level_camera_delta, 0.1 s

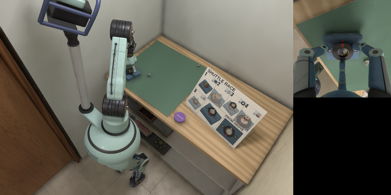R -114 1216 1128, 1 100 0, 100 -1 3, 62, tips 0 -39 147, 34 19 147, -34 20 147. Base. Camera 1281, 0 81 59, 100 0 0

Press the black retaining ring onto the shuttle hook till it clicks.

R502494501500502501499t500500500i500500500m500500500 B500500500
